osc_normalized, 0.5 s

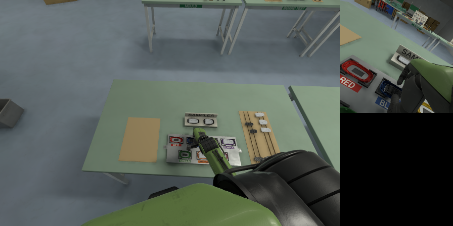R 391 -250 19, 4 9 -100, 94 -34 1, 14, tips 17 26 106, 17 67 108, 7 43 73, -10 40 64. Base. Camera 117 -21 822, 52 -16 -84, -29 -96 0

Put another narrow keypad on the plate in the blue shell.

[-0.011, -0.012, 0.045, -0.004, -0.001, -0.003, 0.68, -0.003, -0.016, -0.002, -0.001, 0.020, 0.000, 0.000, 0.000, 0.000, 0.000, 0.001, 0.006, 0.000, 0.000, 0.000]
